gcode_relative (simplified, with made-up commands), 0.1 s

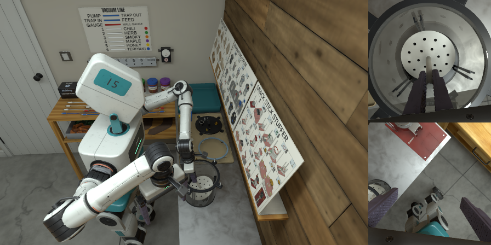R 360 -338 1293, 0 0 -100, -72 -70 0, 128. L 424 7 981, 19 3 -98, 13 -99 0, 13. Base. Camera 481 -702 1997, -11 75 -66, 99 15 -1

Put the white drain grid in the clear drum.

T2 G91 G1 X0.0 Y0.0 Z0.0 A0.0 B0.0 C0.0 S0.4
